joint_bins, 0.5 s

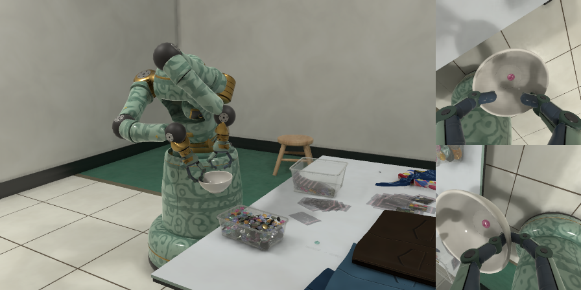R joints 83 -12 -84 79 73 -75 157, 336 228 99, -22 36 -91, 30 -86 -41, 0, tips 0 -4 94, 0 4 95. L joints 142 -12 132 138 -86 -51 31, 314 289 138, 5 -8 -100, 84 -54 8, 22, tips 0 17 85, 0 -16 85. Torso joints 11. Camera 1370 959 526, -82 -52 -24, -54 84 -1

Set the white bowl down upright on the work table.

128 128 128 129 128 128 128 0 128 128 127 128 128 129 139 173 98 109 79 105 56 68 128 128 128 128 128 128 127
